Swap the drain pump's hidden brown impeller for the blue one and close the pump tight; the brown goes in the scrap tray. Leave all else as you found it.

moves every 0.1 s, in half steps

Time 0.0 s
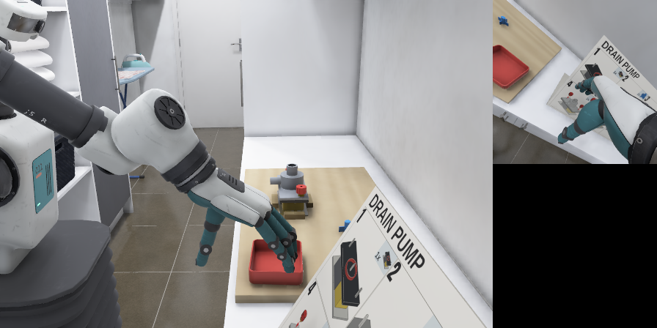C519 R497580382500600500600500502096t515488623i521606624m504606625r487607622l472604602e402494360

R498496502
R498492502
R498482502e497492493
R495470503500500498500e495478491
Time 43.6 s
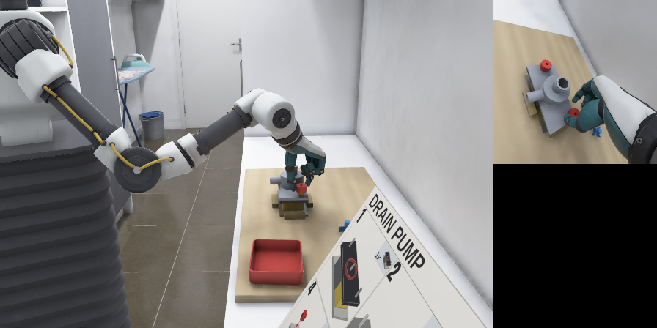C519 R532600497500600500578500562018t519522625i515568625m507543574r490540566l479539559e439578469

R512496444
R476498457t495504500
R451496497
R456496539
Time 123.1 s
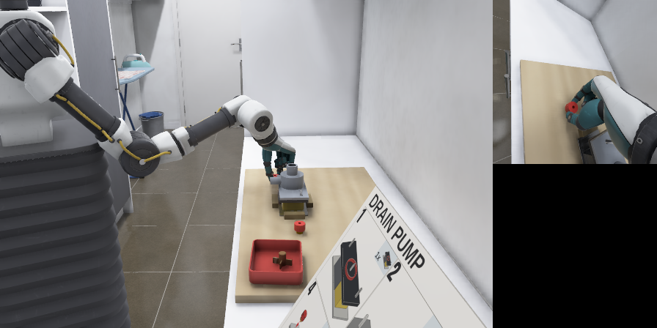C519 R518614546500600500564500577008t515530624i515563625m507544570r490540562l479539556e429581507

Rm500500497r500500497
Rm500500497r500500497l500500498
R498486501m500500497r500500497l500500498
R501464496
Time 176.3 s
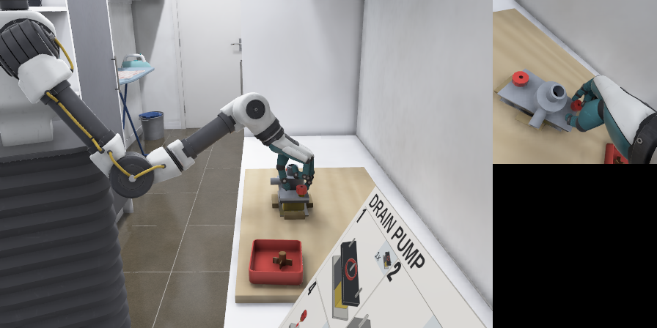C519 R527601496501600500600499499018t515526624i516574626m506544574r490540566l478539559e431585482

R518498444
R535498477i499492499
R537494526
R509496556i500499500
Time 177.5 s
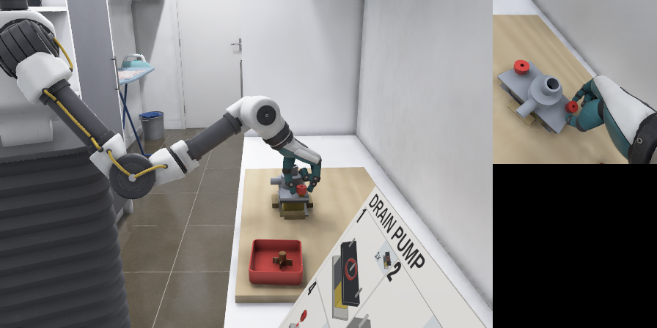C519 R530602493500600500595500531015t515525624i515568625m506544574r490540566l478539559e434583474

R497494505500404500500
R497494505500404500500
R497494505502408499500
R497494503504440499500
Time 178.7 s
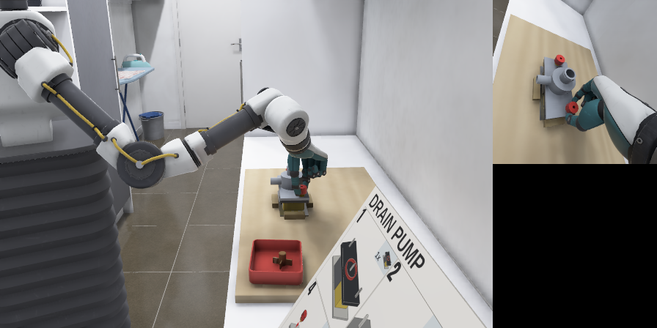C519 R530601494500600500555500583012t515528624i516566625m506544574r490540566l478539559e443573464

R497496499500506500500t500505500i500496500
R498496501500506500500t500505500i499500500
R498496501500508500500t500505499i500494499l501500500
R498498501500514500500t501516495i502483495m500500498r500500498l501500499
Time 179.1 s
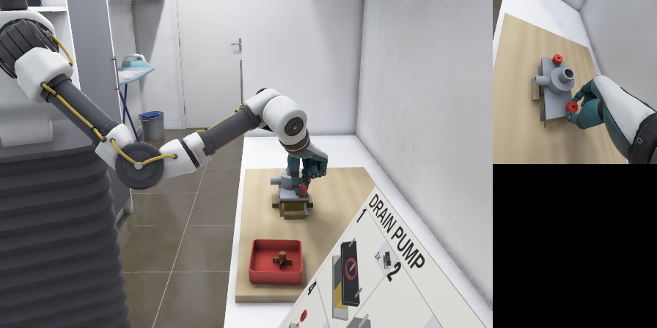C519 R530601494500600501559500580009t515531625i515565626m506544574r490540566l479539559e443574464

R496498501499526498500t503526489i505473489m500500497r500500497l501500497
R496496501497540499500t504529487i506470486m500500497
R497496503498554501500t504530487i503469486m500500497r500500497l501500497
R495496504500566500500t505529488m500500497r500500497
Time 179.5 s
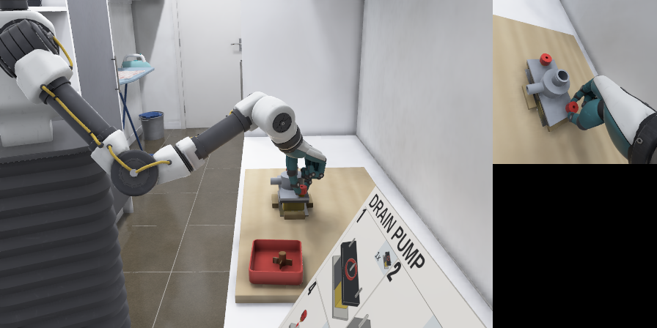C519 R530601494500600500581500559007t511532624i517563625m506544570r490540562l479539556e439578466

R498496501500572500500t508530488i504471487m500500497l500500498
R497496499500570500500t510530487m500500497r500500497l500500498
R497496499498546501500
Rt512531487m500500497r500501497l500501498
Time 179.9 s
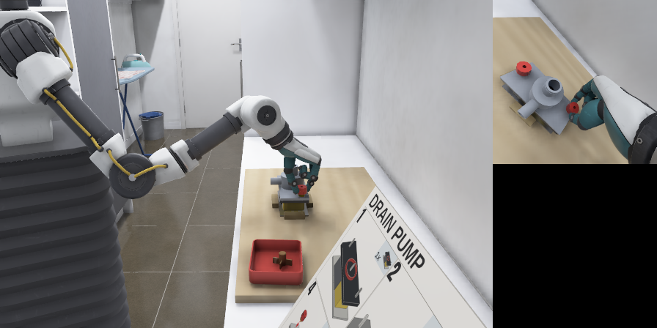C519 R530601494500600501597500523007t509531624i516563625m507544567r490540559l479539553e434583473

hold
Rt514531487m500500497
Rm500501498r500501499l500501499
hold
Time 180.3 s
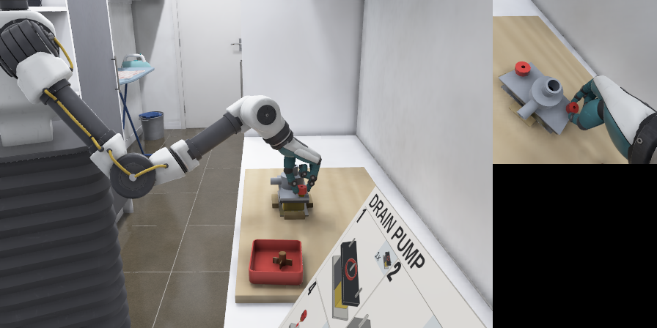C519 R530601494500600500597500523007t510531624i516563625m507545563r490541557l478541552e434583474

hold
R497496497499510498500t514531487i505472488r499501499l500501499
R497496497499518498500
R497496497498516501500
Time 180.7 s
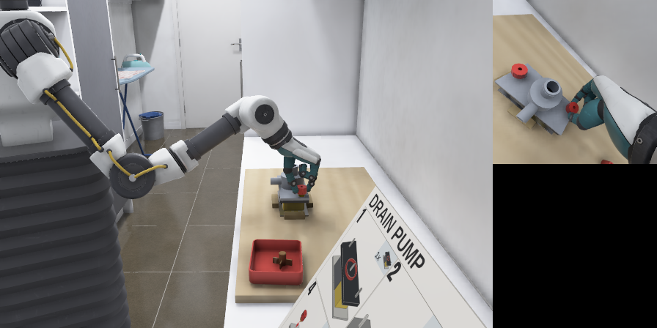C519 R530601494500600500599500516008t511531624i515563625m507545563r490542556l478542551e434583475

hold
hold
R498496501500500500500
Rt514532486r500501500
hold
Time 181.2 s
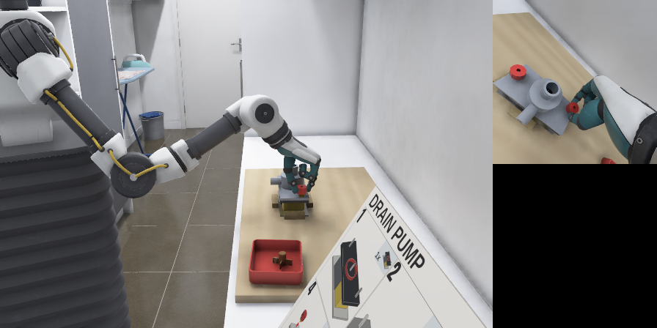C519 R530601494500600500599500515008t511531624i515563625m507545563r490543556l478542551e434583476

hold
R498496501500500500500
hold
Rt515532486i505473488
hold
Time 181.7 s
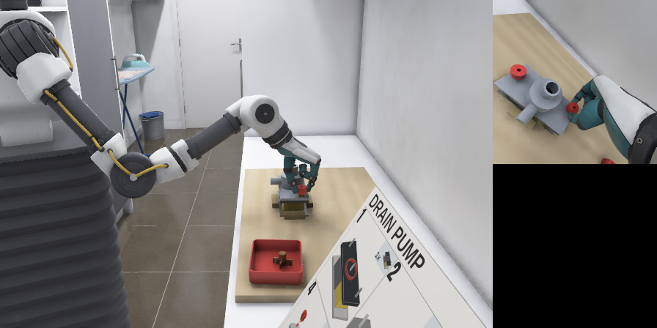C519 R530601494500600501599500515008t511531624i515563625m507545563r490543556l478542550e434583476

Rt515531487i505474489
Rt507515496i500487496
R497496499497498499500t499500500i499500500
R497494499t499498500i500502500
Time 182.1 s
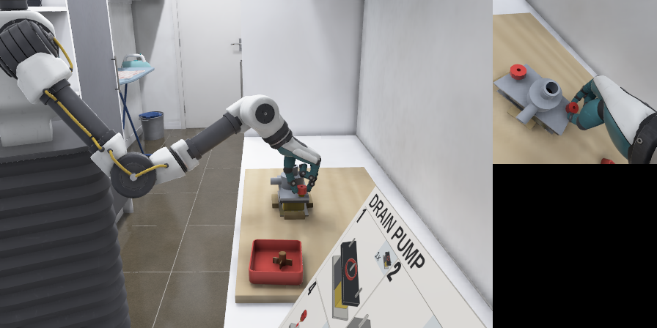C519 R530601494500600500599500516009t512530624i515563625m507545563r490543556l478542550e434583476

R497494497t500496500i500504500
R497482499t501488500i500511500m500499503r500498502l500499502
R496464501t502477500i500524500m500498504r500497504l500499503
R485450498508512498500t503474500i500526500m500498507r500497504l501498506
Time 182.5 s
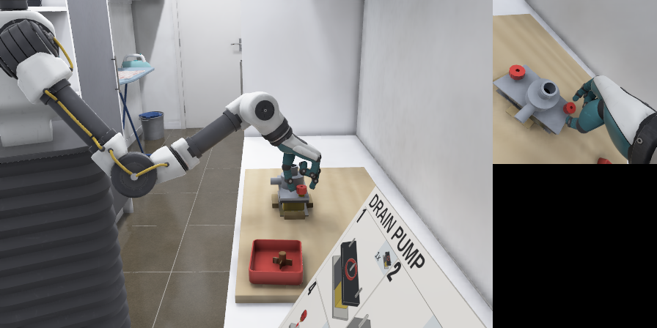C519 R530598493500600500599500516028t512517625i515577626m507544566r490541558l478541552e435582476

R466448492517530495500m500500506r500499506l501499503
R444452482525548492500i500506500m500501506l501498503
R425452473529560491500t501498500i500501500r500501503l501499503
R413454469531564490500r500500502
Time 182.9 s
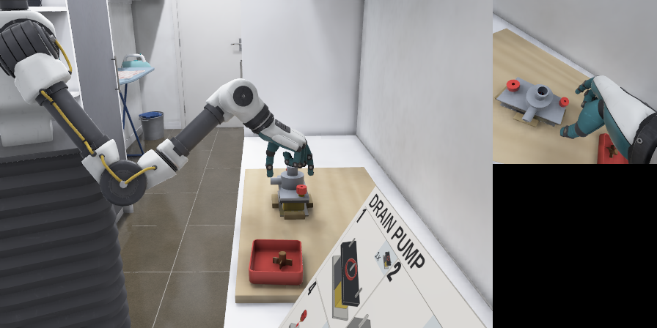C519 R521589491507599514599494486055t515499625i515594626m507544573r490540564l479539557e428586470

R407456470532564490500m500500501r500500502
R406458473534564489500l500500501
R408460474532562490500l500500501
R421466476527554492500
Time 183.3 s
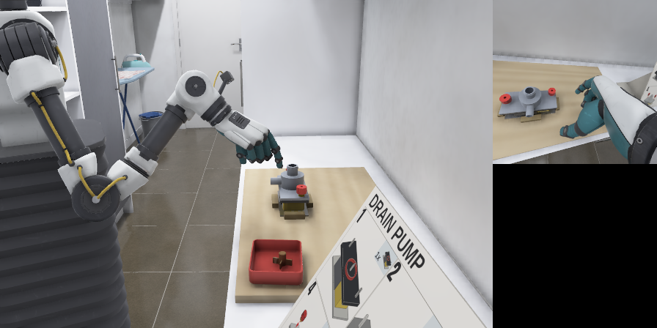C519 R503580485525592529583495444054t515499625i515594626m507544574r490540566l479539559e415592464

R442474482520540496500
R466486492512524498500
R485494498
R496498501501502502500
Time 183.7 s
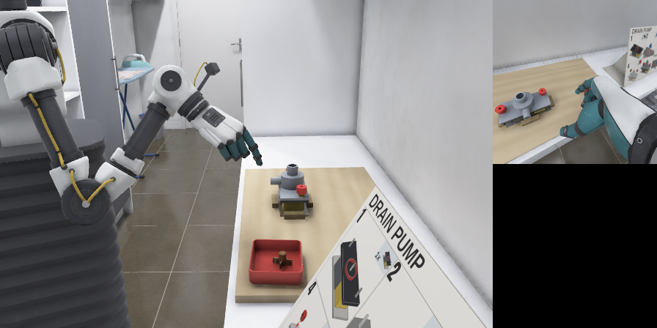C519 R495577482534588533570500428054t515499625i515594626m507544574r490540566l479539559e411593465

hold
R499498504500500500500
R499498504
hold
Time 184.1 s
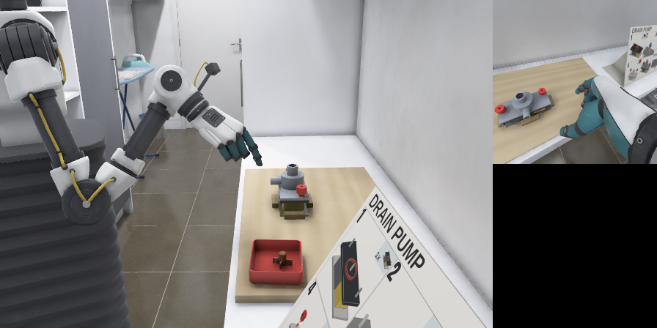C519 R496577482534588533570500428054t515499625i515594626m507544574r490540566l479539559e411593465

R499496503
hold
hold
hold
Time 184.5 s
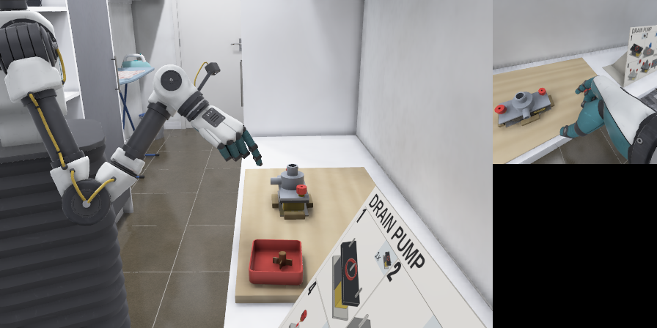C519 R496577482534588533570500428054t515499625i515594626m507544574r490540566l479539559e411593465

hold
hold
hold
hold
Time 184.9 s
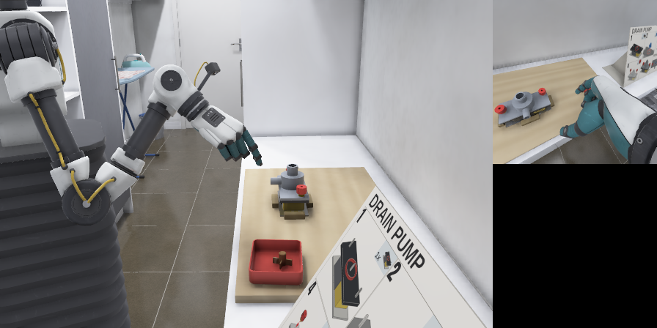C519 R496577482534588533570500428054t515499625i515594626m507544574r490540566l479539559e411593465

done
